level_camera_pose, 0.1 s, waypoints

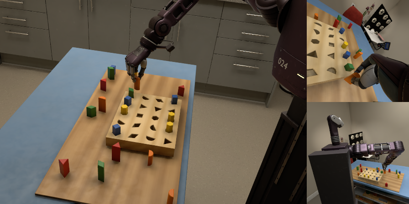R -15 578 958, 0 100 1, -80 1 -59, 3, tips 12 27 104, 14 47 106, 6 36 55, -8 34 51, -18 34 45. Base. Camera 675, 5 58 82, 100 -8 0
R496644490500600501420501441003t500500500i500500500m500500500r500500500l500500500 B500500500

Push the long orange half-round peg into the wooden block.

R500643478500600500415500447000t501512496i501489495m500500498r500500498l500500498
